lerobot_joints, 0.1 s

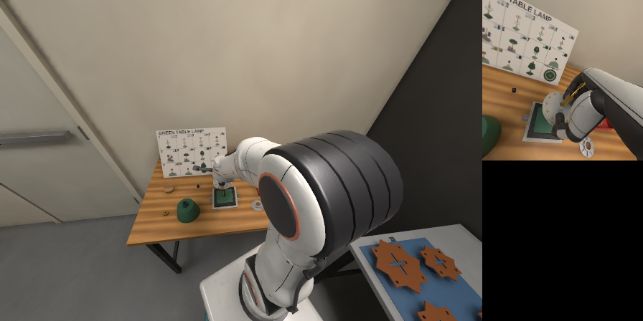R joints 5 -6 142 -68 18 90, 524 -66 154, 12 11 -99, 78 -63 2, 23, tips 24 35 155, 24 96 156, 9 63 102, -14 58 87, -31 57 81. Torso joints 485. Camera 13 115 797, 64 -36 -68, -49 -87 0
{"j1.pos": 5.1, "j2.pos": -5.9, "j3.pos": 141.6, "j4.pos": -68.0, "j5.pos": 17.7, "j6.pos": 90.4, "grip.pos": 17, "thumb_x.pos": 23.9, "thumb_y.pos": 34.7, "thumb_z.pos": 155.1, "index_x.pos": 23.9, "index_y.pos": 96.4, "index_z.pos": 156.1, "middle_x.pos": 9.2, "middle_y.pos": 62.5, "middle_z.pos": 101.9, "ring_x.pos": -14.2, "ring_y.pos": 58.1, "ring_z.pos": 87.2, "little_x.pos": -30.8, "little_y.pos": 56.7, "little_z.pos": 80.7, "t1.pos": 484.8}

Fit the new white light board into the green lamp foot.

{"j1.pos": 5.0, "j2.pos": -8.7, "j3.pos": 140.5, "j4.pos": -58.3, "j5.pos": 20.3, "j6.pos": 78.8, "grip.pos": 18, "thumb_x.pos": 23.6, "thumb_y.pos": 34.9, "thumb_z.pos": 154.2, "index_x.pos": 23.7, "index_y.pos": 96.7, "index_z.pos": 156.1, "middle_x.pos": 9.2, "middle_y.pos": 61.6, "middle_z.pos": 105.0, "ring_x.pos": -14.2, "ring_y.pos": 56.0, "ring_z.pos": 91.2, "little_x.pos": -30.5, "little_y.pos": 57.0, "little_z.pos": 82.3, "t1.pos": 484.9}
